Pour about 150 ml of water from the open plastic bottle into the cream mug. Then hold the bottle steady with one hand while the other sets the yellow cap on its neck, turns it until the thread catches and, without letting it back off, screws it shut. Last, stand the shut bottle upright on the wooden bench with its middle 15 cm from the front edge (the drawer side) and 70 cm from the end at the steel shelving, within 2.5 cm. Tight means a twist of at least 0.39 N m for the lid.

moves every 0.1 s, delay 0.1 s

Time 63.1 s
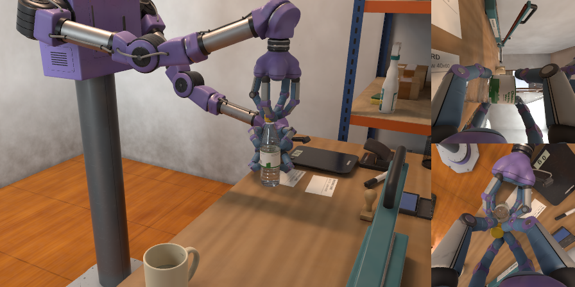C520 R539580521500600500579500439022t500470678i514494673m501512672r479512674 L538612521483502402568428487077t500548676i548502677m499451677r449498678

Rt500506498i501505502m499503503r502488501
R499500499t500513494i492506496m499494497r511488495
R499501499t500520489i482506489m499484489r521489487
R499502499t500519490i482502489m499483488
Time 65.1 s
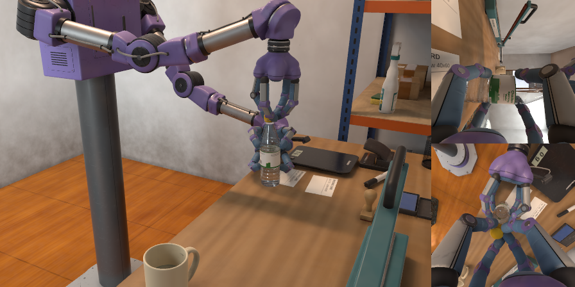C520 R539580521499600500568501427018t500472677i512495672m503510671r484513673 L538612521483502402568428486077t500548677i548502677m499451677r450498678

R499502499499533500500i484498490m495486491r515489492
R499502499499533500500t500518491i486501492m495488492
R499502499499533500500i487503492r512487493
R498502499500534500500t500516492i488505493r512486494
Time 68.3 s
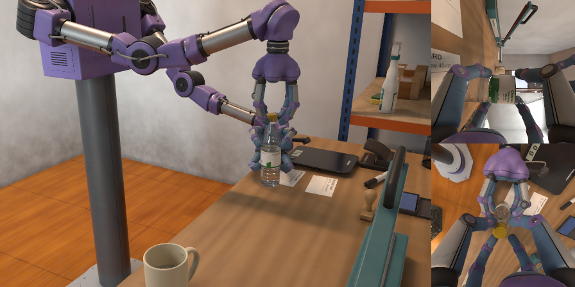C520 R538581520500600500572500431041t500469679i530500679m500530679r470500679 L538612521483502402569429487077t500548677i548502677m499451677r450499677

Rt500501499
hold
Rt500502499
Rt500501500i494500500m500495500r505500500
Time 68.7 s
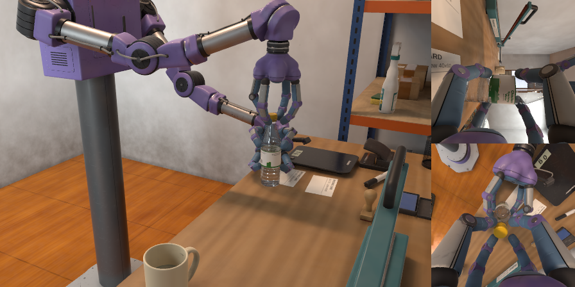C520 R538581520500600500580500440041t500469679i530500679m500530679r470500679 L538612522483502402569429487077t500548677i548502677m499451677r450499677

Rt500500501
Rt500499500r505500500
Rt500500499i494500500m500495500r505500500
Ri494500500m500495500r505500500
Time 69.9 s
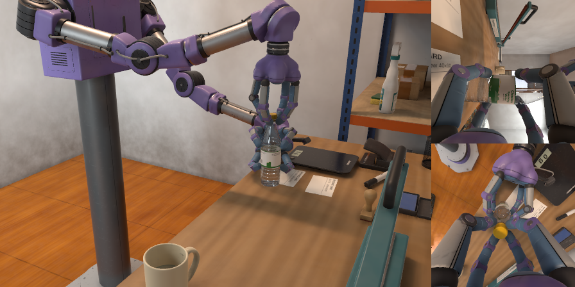C520 R538582520500600500580500439027t500468679i522500679m500515679r478500679 L538612522483502402569429487077t500548677i548502677m499451677r450499677

Rt500504499i494500497m500494497r505500498
R500502501t500512495i482500491m500483489r517500491
Rt500517492i476500486m500478483r523500486
R500502500i479500487r520500488
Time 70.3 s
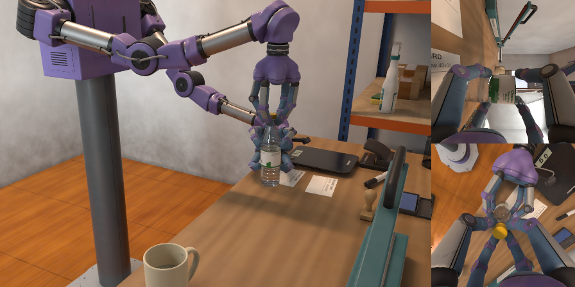C520 R538583520500600500579500439020t500471678i518500677m500510678r482500677 L538612522483501402569429487077t500548677i548502677m499451677r450499677

R500502500t500516491i478500486m499477483r521500487
R499502500t500518491i476500485m499475482r523499486
R499503500t500516492i479499487m500478485r520499488
Rt500518491i476499485m500475482r522498486
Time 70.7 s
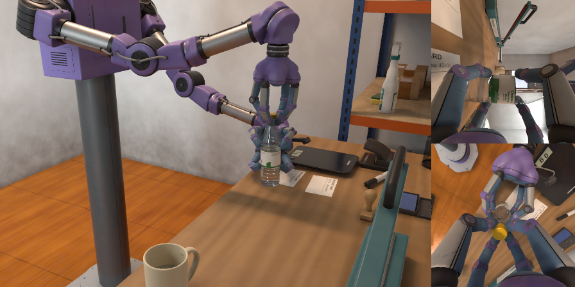C520 R538583520500600500579500439018t500472677i516501676m500510677r483501676 L538612522482502402569429487076t500548677i548502677m499452677r450499677

Rt500519490i474499483m500473480r525498484
Rt500520489
hold
R500502501
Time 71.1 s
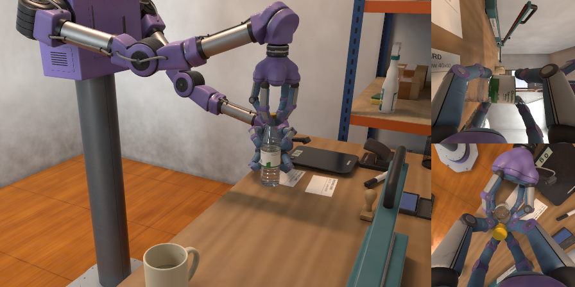C520 R538584520500600500580500439017t500472677i516501676m501509677r484502676 L538612522482502402569429487076t500548677i548502677m500452677r450499677

hold
hold
hold
R499502500500506501500r524496485
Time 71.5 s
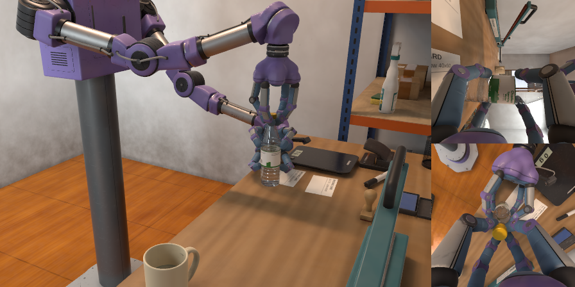C520 R539584520500600500580500439017t500472677i516501676m501509677r484502676 L538612522482502402569429487076t500548677i548502677m499452677r450499677

R499502500500519501500
R499502500500530500500
R500502500500534500500m497474481r522494485
R500503501501535500500i473500481r520492486
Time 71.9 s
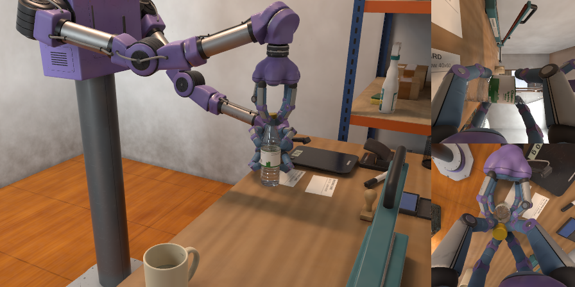C520 R538583520500600499563499423017t500472677i517500677m504509676r486504675 L538612522482501402569429487076t500548677i548502677m500452677r450499677

R500502501501535500500i475496483m491476483r517491488
R499501501500535500500 Lt499492497r516512495
R500501501500535500500t500522488i475500483m492477484r516487489
R500502501500535500500t501525486m494479485r516486489
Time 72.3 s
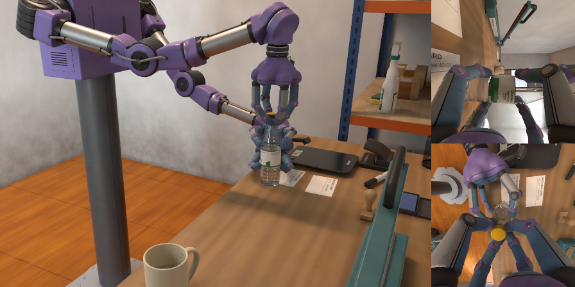C520 R538584520500600500513500401016t500470678i513498675m502507675r489507673 L538612522482501402569429487076t500547677i548502677m500451677r450498677

R500502501500534500500t501524486m496481487r515484490
R500502501500534501500t501525485m497482488r515483490
R499502501500534501500t501522487i482506487m500478483r519492487
R499502502500535500500t501518489 Lt499494499
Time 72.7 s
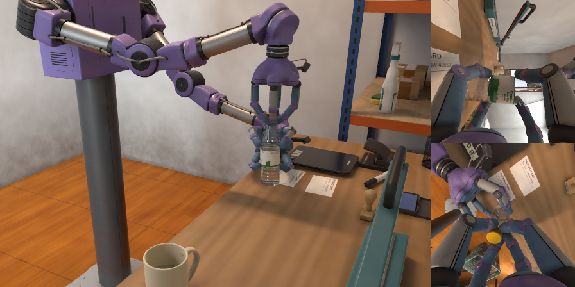C520 R538584520500600500465500406009t500475675i506492671m500504673r489509673 L538611522482500402568428487076t500547676i548502677m500451678r450498677

R499502502500531500500
R500501502500518500500t501515491i486509490m497483487
Rt500512494
R500501503
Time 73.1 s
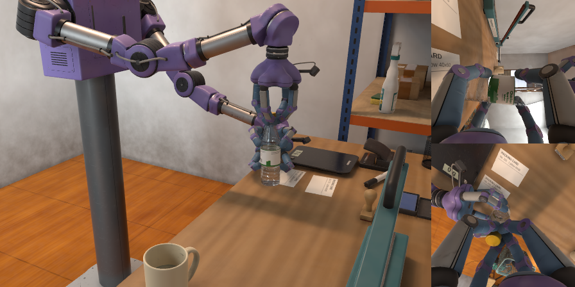C520 R538585519500600500436500423002t500478673i505490669m504501671r491512672 L538611522482500402568428488077t500547677i548502678m500451678r450498677

Rt500513494
R500500500m496481486
Rr518488488 Lt499493498m509516494r516514496
Rt500515492i485510490
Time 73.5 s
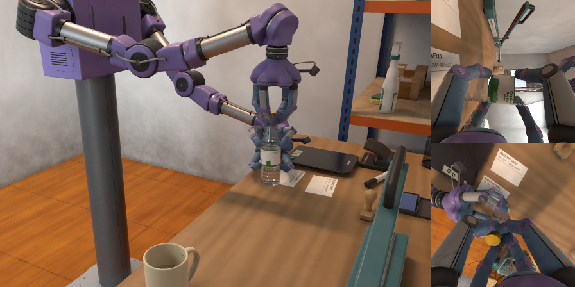C520 R538584519500600500436500424005t500477675i505490670m504502672r491512672 L538611522482500402569428488077t500547677i548502678m500451678r450498677

Rm496479485
Rr519488487
Rt500505498i502504500m496504498r502494497
Rt500494503i515503506m497519505r488493505
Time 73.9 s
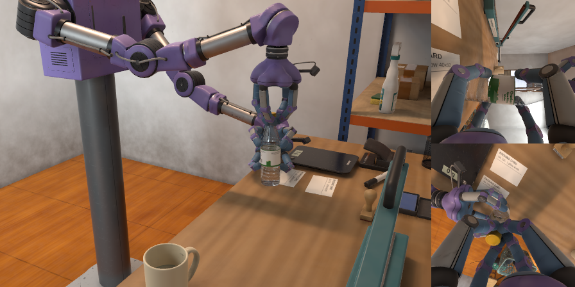C520 R538584519500600500435500424005t500477675i505490670m504502673r491512672 L538612522482500402569428488077t500547677i548502677m500451677r450498677

Rt500481503i527505507m496526504r475493506
Rt500481503i528505508m496528506r476493506
Rt500485501i520506504m498520503r478494503
Rt500499500m499512502r489493501
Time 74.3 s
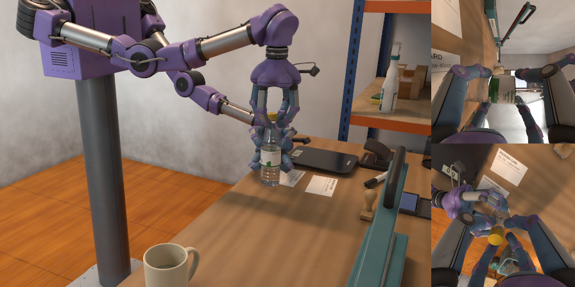C520 R538585520500600500436500424049t500460679i530495677m500528677r469505678 L538612522482501402569429487077t500548677i548502677m499452677r450499678

Rt500505500i504503501r496495501
Rt500507500i501502500m500501500r501497500
Rr502499500
Ri500501500r502500500
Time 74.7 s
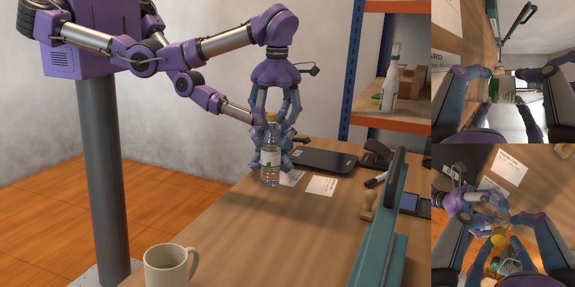C520 R538585520500600500435500424053t500463679i536499679m500536679r463500679 L538612522483501402569429487077t500548677i548502677m499452677r450499678

hold
R500500501t500504500i496500500m500496500r504500500
R498497505t500502500i497500499m500496499r504500499
R497495510500497500500t500509496i486500494m500486494r514500494
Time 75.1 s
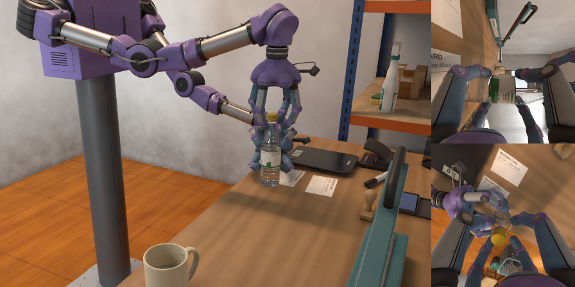C520 R538585520500600500435500424050t500465679i535500679m500535678r464500679 L538612522483501402569429487077t500548677i548502677m499452677r450499678

R497493508500484500500t500502499i496500499m500496499r504500499 Lt499492498m511515495r518512494
R498493504500468501500t500509496i487500495m500488495r513500495
R500493501500457501500t500498502i503500502m500502502r498500502
R500494501500452500500t500506498i492500496m500492496r509500496
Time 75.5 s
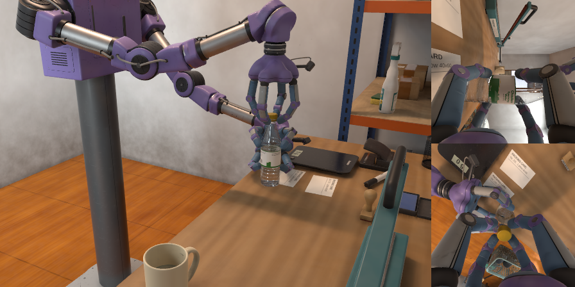C520 R537582522500600500462500407032t500473676i526500676m500525675r475500675 L538612522483501402569429487077t500548677i548502677m499452677r450499677

R500496501500450500500t500509496i485500492m501486493r513500493
R500498500500450500500t500496502i507500503m501507503r493500503
R501499500500451500500i509499505m502511505r489501505
R500499500501453500500t500490505i511497506m504513506r487502506
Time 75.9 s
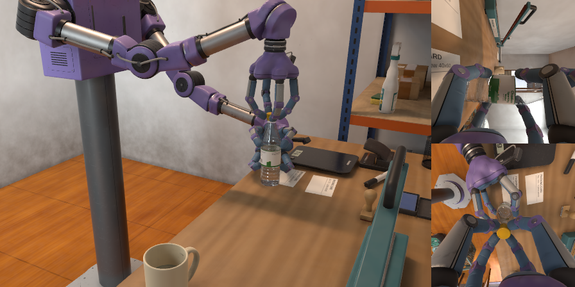C520 R537580522500600500533500406032t500474676i526502676m498526676r476499675 L538612522483501402569429487077t500548677i548502677m499452677r450499677

R500500500500459501500t500496502i505499502m501506503r493501503
R500501500500471500500i500500499m499500500r499500500
R500500500500483500500i498500499m499497499
R499500500500493500500t500501499i498500499
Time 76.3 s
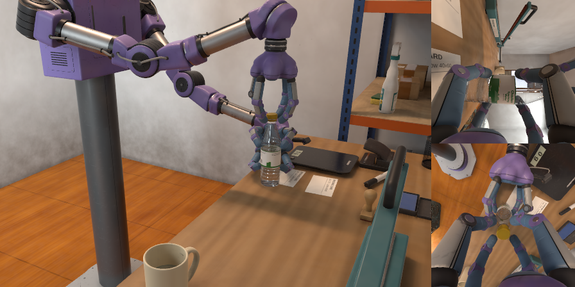C520 R537580523500600500574500433047t500467679i534500680m500535680r467500680 L538612522483501402569429487077t500548677i548502677m499452677r450499677

R500500500500498500500
hold
hold
R500499497t500502500i498500500m500496499r502500500
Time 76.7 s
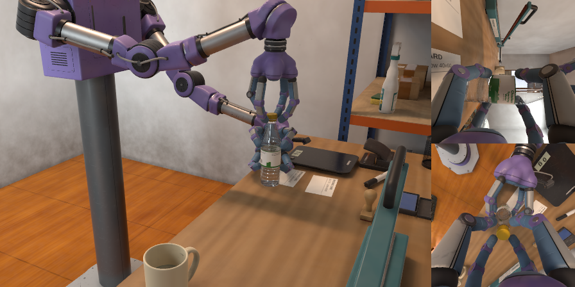C520 R537580523500600500578500438044t500468679i532500679m500532679r468500679 L538612522483502402569429487077t500548677i548502677m499452677r450499677

R499498495t500511500i488500500m500488499r512500500
hold
Rt500501500i497500499m500497499r503500499
Rt500505496i489500493m500489494r510500494
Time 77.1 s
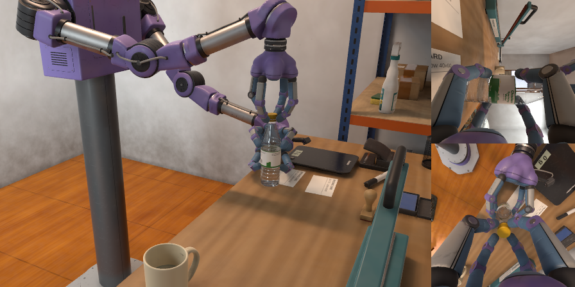C520 R537580521500600500578500438028t500477679i525500680m500524679r477500679 L538612522483502402569429487077t500548677i548502677m499451677r450499677

Rt500511493i481500489m500481489r517500490
Rt500514492i479500488m500479488r519500489
Rt500511495i481501490m500482490r516500491
hold
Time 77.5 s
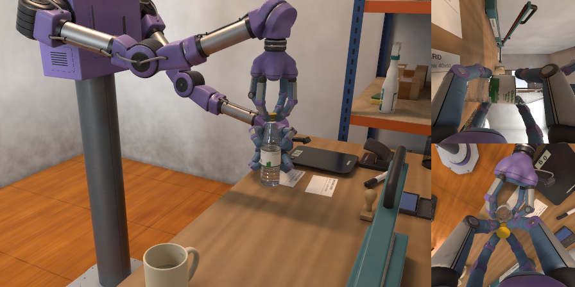C520 R537580521500600500578500438025t500478677i524499678m500523677r478500677 L538612522483502402569429487077t500548677i548502677m499452677r450499677

R500499500500501500500 Lt499492497i485486494m512515494r517513494
R500499500500507500500
R500499500500513500500
R500499500500516500500
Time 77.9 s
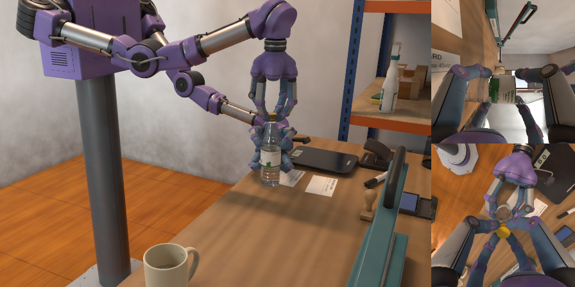C520 R537580521500600500576500435025t500478677i524499678m500523677r478500677 L538612522482502402569429487077t500548677i548502677m499452677r450499677

R500499500500516500500t500511494i480502489m499480489r517500491
R500499499500516500500t500513492i477503487m497478487r519499489
R500499499500517500500t500515492i474504485m496475486r521497488 Lt499491498m512514496
R500499500500517500500t500516491i473506484m494474484r521496487 Lt499491498
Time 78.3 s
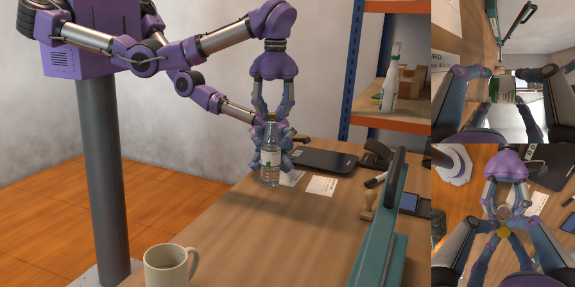C520 R537580521500600500559500419025t500478677i524497678m504523677r480503676 L538612522482501402569429486077t500549677i548502677m499452676r450500677

R500499500500516500500m492474484r520494487 Lt499491497m513514496
R500499500500513500500i472509483r520493488
R500499500500509500500
R500499500500507500500i474512484m490474485r520490488
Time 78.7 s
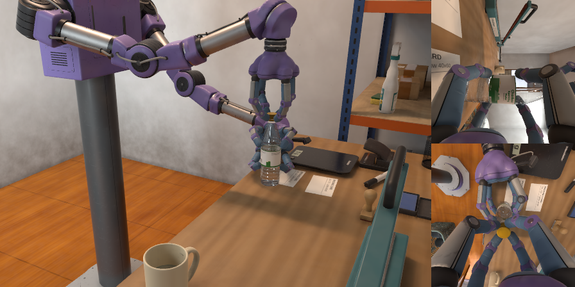C520 R537580521500600500540500409024t500478677i523495677m505522677r480505676 L538612522482501402569429486077t500549678i548502677m499452677r450500677

R500499500500506500500
R500499500500506500500t501516491i474514484m489474484r521488487
R500499500499507500500t501516491i474515484m488474484r521487487
R500499500499507501500
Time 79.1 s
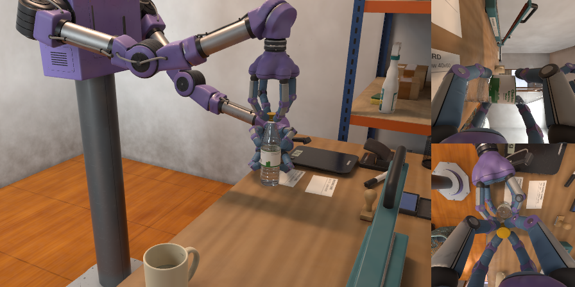C520 R537580521500600500532500405024t500478677i523494677m505522677r480505676 L538612522481502402569429486077t500549678i548502677m499452677r450500677

R500499500500507501500t501516491i475517484m487474484r521485487
R500500500500500500500 L500500500500500500500
Rt501516491i475519484m486474484r521483487
hold
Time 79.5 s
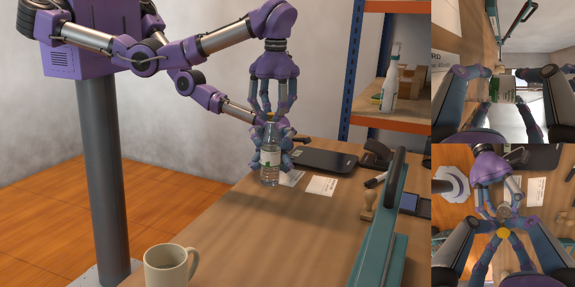C520 R537580521500600500529500404024t500478677i522495677m504522677r480505676 L538612522480502402569429485077t500549678i548502678m499452676r450500677

Rt501516491i475519484m486474484r522482486
hold
Rt501514492i476512485m492475485r522487486
Rt500507497i489504495m496489495r510493495
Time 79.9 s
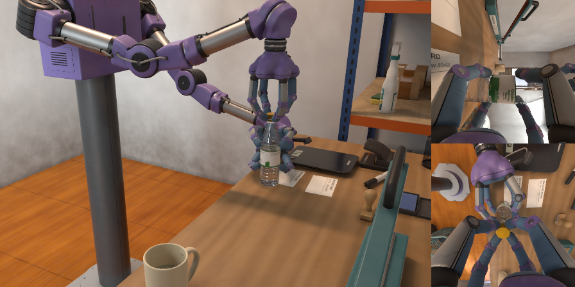C520 R537580521500600500531500405024t500478677i522498677m501522677r479503677 L538612522479502402568429484077t500549678i548502678m500452676r450500677

Rt500499500i500499500m502500500r500501500 Lt499490496m512513496r516512495
Rt500498500i502500500m501503500r498500500 Lt499490496
Rt500496500i504501500m500505500r495500500 Lt499491497
hold
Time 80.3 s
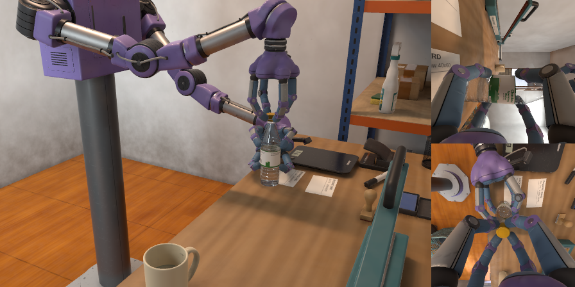C520 R537580521500600500530500405029t500475678i525495678m504524678r477505677 L538612522480502402569429485077t500549677i548502677m499452677r450500677

Rt500498500r497499500
Ri502501500m499502500r498499500
Rt500498500i502502500m498502500r497497501
Rt500497501i503503501m498503501r496497502
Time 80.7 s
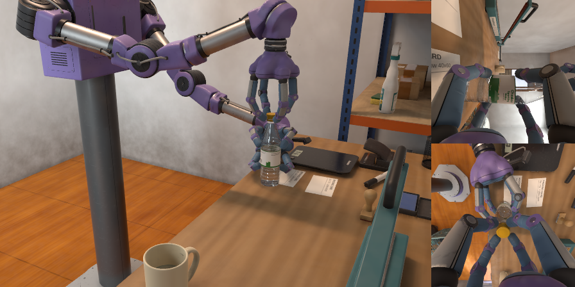C520 R537580521500600500529500404034t500473678i527496678m503527678r474504677 L538612522481502402569429485077t500549677i548502677m499452677r450500677

hold
R500500500500500498500t500498501i502502501m499502501r498498501
R500500500499500496500r499499500
R499501501498499494500r499499500
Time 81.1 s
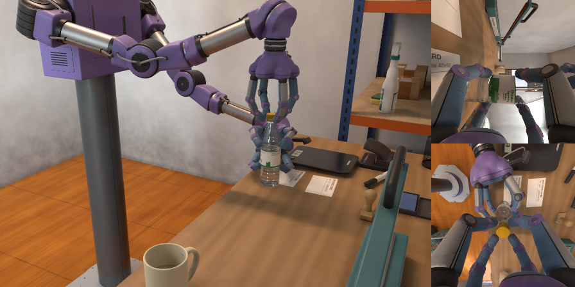C520 R537580521501600500529499404040t500470679i530499679m501530678r470501679 L538612522481502402569429486077t500549677i548502677m499452677r450500677

R498500501497499491500
R498501501497499489500
R498501501497500489500
R498501501497500491500
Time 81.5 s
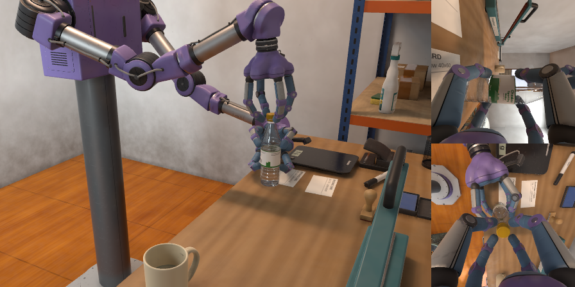C520 R537580521513599496530492405040t500470679i530500679m500530678r470500679 L538612522481502402569429486077t500549677i548502677m499452677r450500677

R498500500498500494500
R499500500499500497500
hold
hold
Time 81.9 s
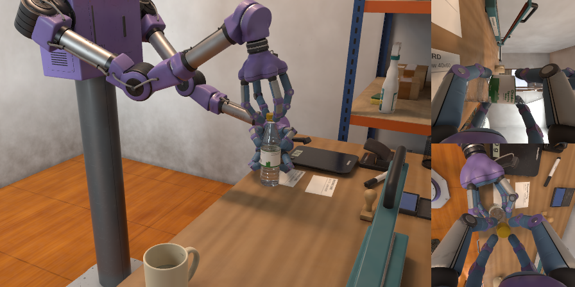C520 R536580521523597494529487405041t500470679i530500679m500530678r470500679 L538612522481502402569429486077t500549677i548502677m499452677r450500677

hold
Rt500505500i495500500m500496500r504500500 Lt499494498i490496496m504509498r511504497
Lt500499500i497498500m502502500r503502500
Rt500505500m500496500r505500500 Lt500502500i502500500m500499500r499500500
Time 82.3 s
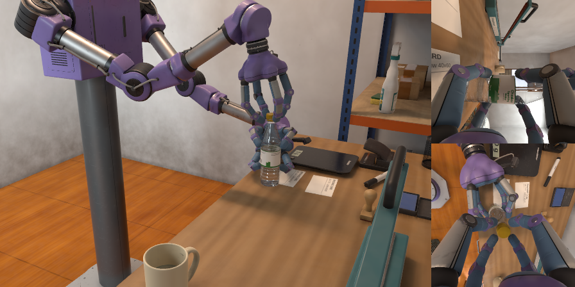C520 R536580522523597493529487405040t500470679i530500679m500530679r470500679 L538612522481502402569429486077t500549677i548502677m499452677r450499677

Rt500505500i495500500m500495500r505500500 Lt500504500i504499500m500497500r497502500
Rt500505500i495500500r505500500 Lt500507500i508498500m501494500r494502500
Rt500505500i495500500m500495500r505500500 Lt500521501i522497501m502479501r479503501
Rt500502499i497500499m500498499r503500499 Lt500523501i524496501m502476501r477503501
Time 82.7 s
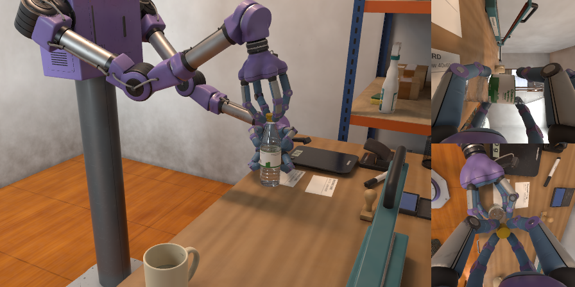C520 R536580522523597493529487405029t500476679i524500679m500525679r475500679 L538612522481502402569429486086t500553677i553503678m498448677r446498678

Rt500505497i493500496m500492496r508499496 Lt500515501i516498501m501484501r483502501
Rt500508495i488500493m500487493r513499493 Lt500503500i504499500m500495500r496500500
Rt500509495i486500493m500486493r514499493 Lm500501500
Ri487500493r513500493 Lr503499500
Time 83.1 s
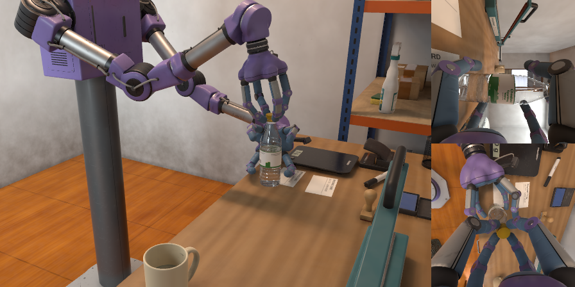C520 R536580522523597493529487405026t500478679i523500679m500524679r476500679 L538612522481502402569429486125t500573679i573500679m500428679r427500679

Lt500499500
hold
Lr501500500
hold
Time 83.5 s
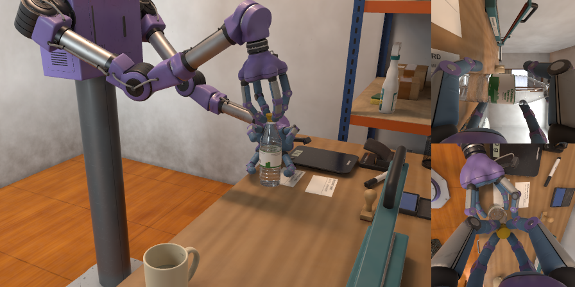C520 R536580522523597493529487405026t500478679i523500679m501524679r476500679 L538612522481502402569429486123t500571678i572500679m500428679r429500679

hold
L500500502
L501498507
R500499500 L503496515
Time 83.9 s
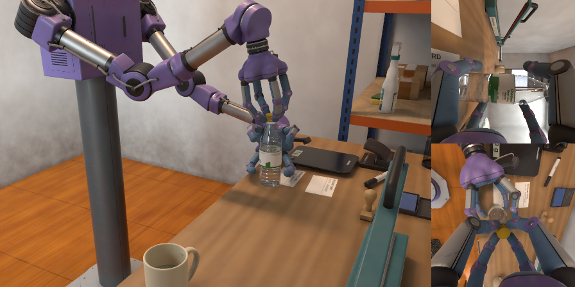C520 R536580522523597493529487405026t500478679i523500679m501524679r476500679 L538612522481502402569429486123t500571679i571500679m500429679r429500679

L505493526
R500498500 L507490535
R500494500 L507485539
R499490497 L507481537
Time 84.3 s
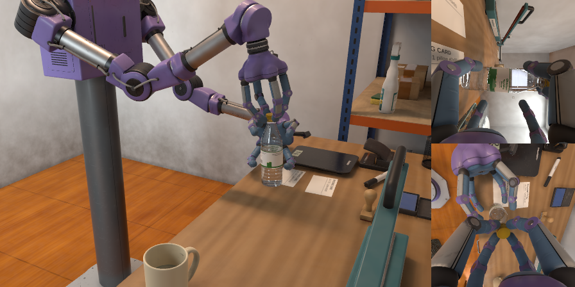C520 R536580522523597494529487405026t500478679i523500678m501524679r476500679 L540609532481502402569429485123t500571679i571500679m500429679r429500679

R497488488500502500500 L506480532
R495489478500503500500 L505483526
R494493471500504500500 L504488518
R493496469500505500500 L502492511
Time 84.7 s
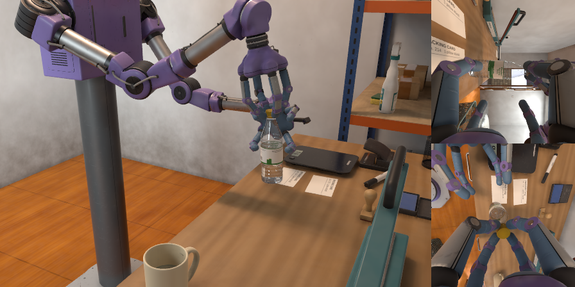C520 R535576517523597493527487405026t500478679i522500678m500524679r476500679 L542601546481502402569429485123t500571679i571500679m500429679r429500679

R492499468500505500500
R492499467500505500500
R493500467500505500500
R493500468500505501500
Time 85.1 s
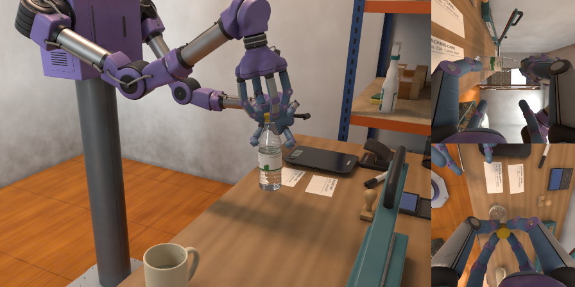C520 R532575503522597492520487403026t500478679i523500678m500524678r476500679 L542599549481502402569429485123t500571679i571500679m500429679r429500679

R492500468500505501500
R492499468500505500500
R492499468500505500500i488499494m499487493r513501493
R493499468500505500500
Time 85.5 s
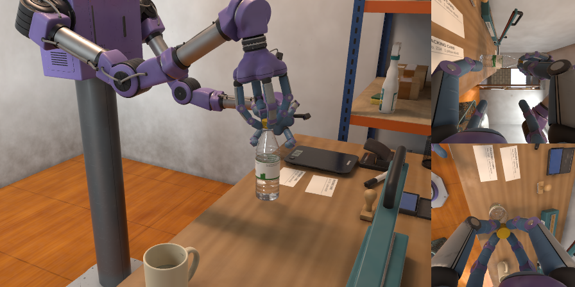C520 R529575489520598491513488402026t500478679i523500678m500524678r476500679 L542599549481502402569429486123t500571679i571500679m500429679r429500679

R493499468499505500500
R492501470499505500500
R494503474500504500500
R495505479500503500500
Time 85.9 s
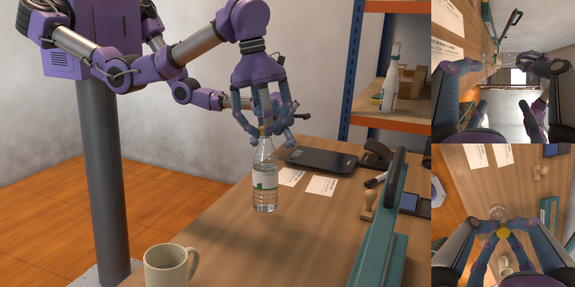C520 R526576475519598489505488401026t500478679i523499678m500523678r476500679 L542599549481502402569429486123t500571679i571500679m500429679r429500679

R497508487
R498509494
R499509498
R500505500
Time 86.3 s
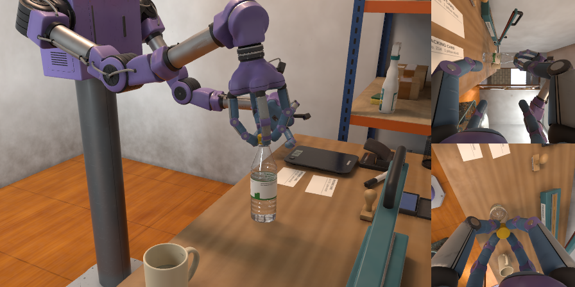C520 R525579470518598489503488401026t500478679i522499678m500523678r476500679 L542599549481502402569429486123t500571679i571500679m500429679r429500679

R500502500
hold
hold
Rt500506497i492500496m499492496r509500496
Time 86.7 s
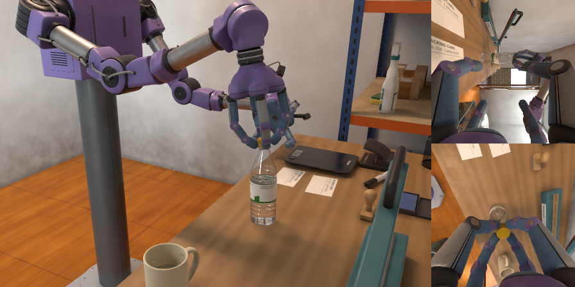C520 R525580469519598489503488401026t500478679i523500678m500523678r476500678 L542599549481502402569429486123t500571679i571500679m500429679r429500679

Rt500501499i498500499m500498499r502500499
Rt500498500i501500500m500501500r498500500
Rt500496500i503500500m500503500r496500500
R500501501t500493500i507500500m500507500r494500500
